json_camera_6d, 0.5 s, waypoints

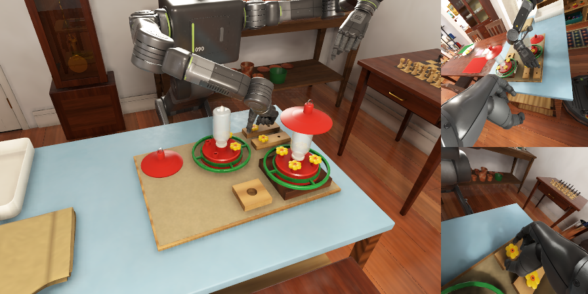R 115 -73 1012, -21 67 72, 62 -48 63, 25, tips 15 19 124, 15 75 125, 6 43 75, -10 40 66, -21 39 59. L 391 -315 991, -15 72 68, 55 -51 66, 26, tips 15 -18 124, 15 -76 126, 6 -44 74, -10 -40 66, -21 -39 59. Base. Camera 1405, 1 -79 -61
{"right": {"position": [0.115, -0.073, 1.012], "rotation": [-0.759, -0.574, 0.308, 0.616, -0.477, 0.627], "gripper": 0.025, "thumb": [0.015, 0.019, 0.124], "index": [0.015, 0.075, 0.125], "middle": [0.006, 0.043, 0.075], "ring": [-0.010, 0.040, 0.066], "little": [-0.021, 0.039, 0.059]}, "left": {"position": [0.391, -0.315, 0.991], "rotation": [-0.820, -0.476, 0.318, 0.552, -0.507, 0.662], "gripper": 0.026, "thumb": [0.015, -0.018, 0.124], "index": [0.015, -0.076, 0.126], "middle": [0.006, -0.044, 0.074], "ring": [-0.010, -0.040, 0.066], "little": [-0.021, -0.039, 0.059]}, "base": [0.000, 0.000, 0.000]}

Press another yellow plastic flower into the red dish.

{"right": {"position": [0.116, -0.073, 1.012], "rotation": [-0.758, -0.574, 0.308, 0.616, -0.477, 0.627], "gripper": 0.003, "thumb": [0.015, 0.031, 0.123], "index": [0.016, 0.063, 0.124], "middle": [0.006, 0.043, 0.072], "ring": [-0.010, 0.040, 0.064], "little": [-0.021, 0.039, 0.058]}, "left": {"position": [0.391, -0.315, 0.991], "rotation": [-0.820, -0.476, 0.318, 0.552, -0.507, 0.663], "gripper": 0.027, "thumb": [0.015, -0.018, 0.124], "index": [0.015, -0.075, 0.126], "middle": [0.006, -0.044, 0.074], "ring": [-0.010, -0.040, 0.066], "little": [-0.021, -0.039, 0.059]}, "base": [0.000, 0.000, 0.000]}
